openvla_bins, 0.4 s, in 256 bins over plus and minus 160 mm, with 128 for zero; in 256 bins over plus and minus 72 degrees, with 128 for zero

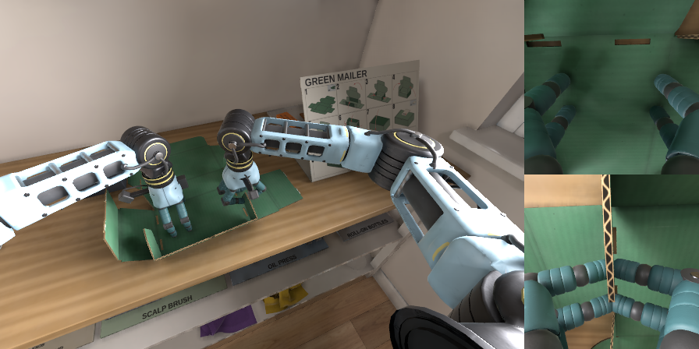R -53 65 589, -2 67 74, -91 29 -29, 0, tips 19 -5 107, 19 7 108, -19 5 107, -19 -4 107. L -220 106 569, 1 72 70, -41 -64 66, 81, tips 19 49 131, 19 -48 131, -19 -47 131, -19 50 131. Base. Camera 492, 0 -71 -70

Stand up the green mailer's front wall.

126 130 136 128 128 128 0 128 128 128 128 128 128 128 128 128 128 128 128 128 128 128 128 128 128 188 128 127 128 128 128 128 128 127 127 128 128 128 128 128 128
